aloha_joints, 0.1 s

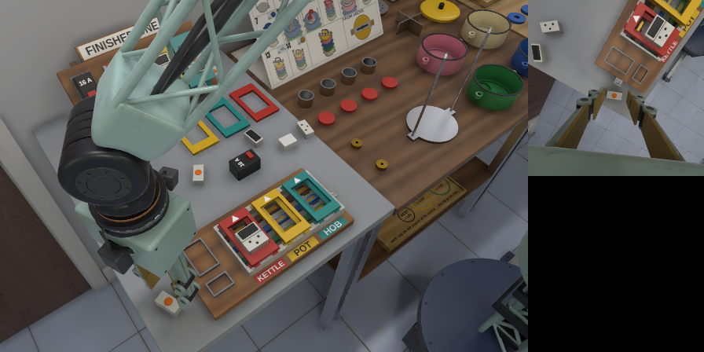R joints 30 51 90 -1 40 -53, 771 -436 73, -2 0 -100, -39 92 1, 56. Torso joints 146. Base. Camera 829 -112 747, -38 -48 -79, -80 61 1
[0.529, 0.891, 1.567, -0.010, 0.703, -0.925, 0.32, 0.146, 0.000, 0.000, 0.000]

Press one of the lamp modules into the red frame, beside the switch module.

[0.528, 0.904, 1.571, 0.000, 0.667, -0.918, 0.32, 0.146, 0.000, 0.000, 0.000]
